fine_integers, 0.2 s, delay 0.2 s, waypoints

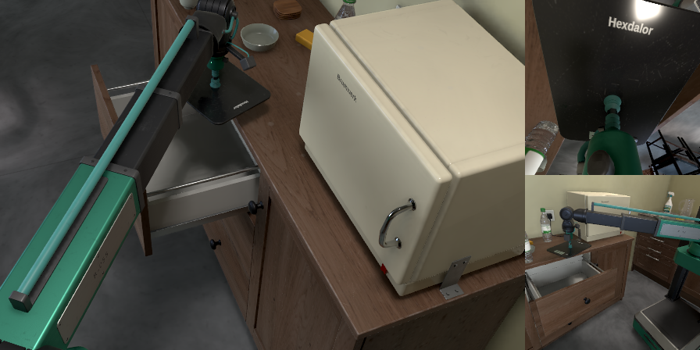R 750 -417 868, 0 0 -100, -79 61 0, 0. Camera -373 -189 1794, 65 -21 -73, -24 -97 7
74980,-41686,86784,13864,-28148,43,0

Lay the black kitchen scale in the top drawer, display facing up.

75665,-34658,85784,10043,-29750,0,0
